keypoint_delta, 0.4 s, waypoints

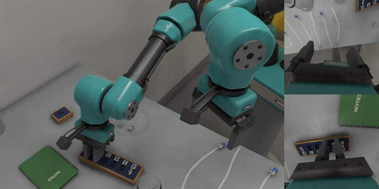R -141 612 445, -12 97 -23, -89 0 45, 19. L 148 404 364, 0 100 0, -52 0 85, 94. Camera 664, -1 66 75, 100 1 0

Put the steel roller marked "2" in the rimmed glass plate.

R495507498
